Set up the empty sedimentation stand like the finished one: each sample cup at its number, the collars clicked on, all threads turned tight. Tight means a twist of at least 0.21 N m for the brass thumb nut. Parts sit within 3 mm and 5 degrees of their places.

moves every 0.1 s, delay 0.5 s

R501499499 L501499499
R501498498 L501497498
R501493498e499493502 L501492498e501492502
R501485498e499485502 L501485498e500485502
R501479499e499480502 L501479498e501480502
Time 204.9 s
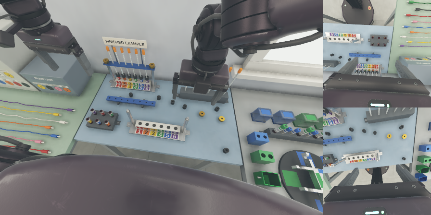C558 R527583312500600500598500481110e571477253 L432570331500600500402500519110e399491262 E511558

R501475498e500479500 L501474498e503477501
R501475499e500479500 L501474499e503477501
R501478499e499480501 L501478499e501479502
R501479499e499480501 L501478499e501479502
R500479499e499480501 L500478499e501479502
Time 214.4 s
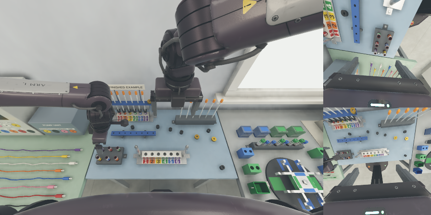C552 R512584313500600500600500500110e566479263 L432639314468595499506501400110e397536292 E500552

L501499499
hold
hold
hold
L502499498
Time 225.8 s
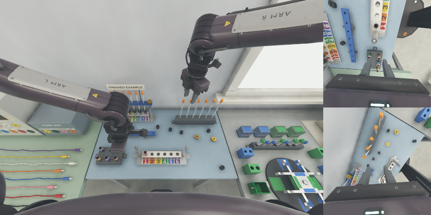C552 R533606348499600500551500414038e582508296 L456643305486599501500501400032e406531298 E500552

hold
L500500499
L500499499
hold
hold
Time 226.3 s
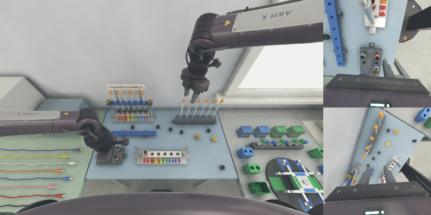C552 R533606348499600500551500414038e582508296 L443662302499600500500500400032e385552281 E500552

hold
L502499499
L503499499
hold
hold
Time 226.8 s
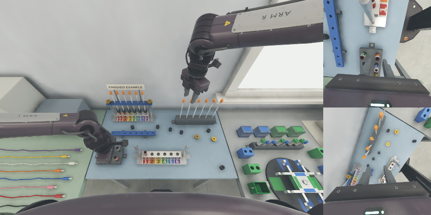C552 R533606348499600500551500414038e582508296 L443662302500600501500501400032e385552280 E500552

hold
L501504499
L501510499e502509502
L501515499e501515500
L500518499
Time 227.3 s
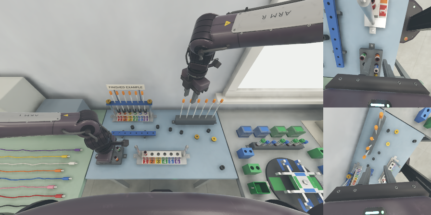C552 R533606348499600500551500414038e582508296 L443662302500600501500501400032e385552281 E500552

L500514499
L501508499500500500482
hold
hold
hold
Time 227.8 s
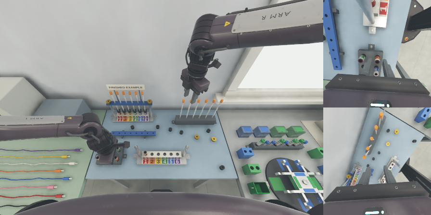C552 R533606348499600500551500414038e582508296 L443668302500600500500500400032e385556281 E500552

hold
hold
hold
L500495499
L501490499
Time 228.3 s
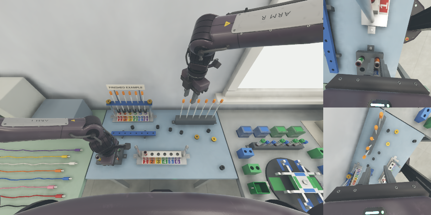C552 R533606348499600500551500414038e582508296 L443671302500600500500500400016e386558282 E500552

L502483499
L505476497
L514472493
L524472490
L536476486
L546480483
L553483485499500500500e541498541
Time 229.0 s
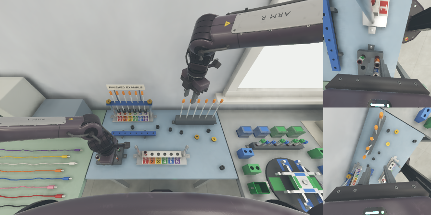C552 R533606348499600500551500414038e582508296 L444667302500600500500500400016e385556281 E500552

L555486489
L551490500
L546496510e548494527
L536507520e541494519
L525516526e529503511
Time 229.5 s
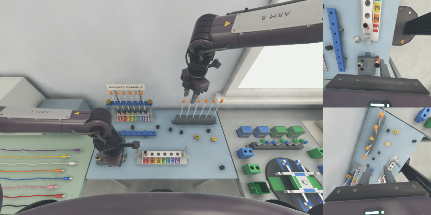C552 R533606348499600500551500414038e582508296 L459654297500600501500501400016e393554290 E500552

L515520524e517508506
L507520520
L502515512
L500509503
hold
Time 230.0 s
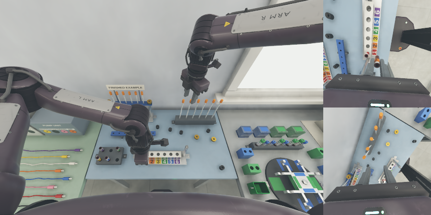C552 R532607348499600500551500414038e581509296 L485653301499600500500500400016e421553308 E500552

L500500499
hold
hold
hold
hold
